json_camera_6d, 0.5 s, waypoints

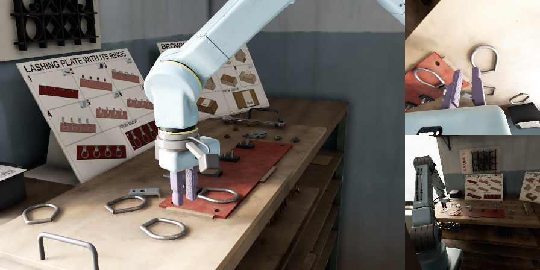R -37 103 752, 2 96 27, -71 21 -67, 19. Base. Camera 1187, -2 -96 -26
{"arm": {"position": [-0.037, 0.103, 0.752], "rotation": [0.705, 0.179, -0.686, -0.709, 0.205, -0.675], "gripper": 0.019}, "base": [0.000, 0.000, 0.000]}

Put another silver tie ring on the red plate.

{"arm": {"position": [-0.044, 0.110, 0.745], "rotation": [0.654, 0.191, -0.732, -0.756, 0.192, -0.626], "gripper": 0.019}, "base": [0.000, 0.000, 0.000]}
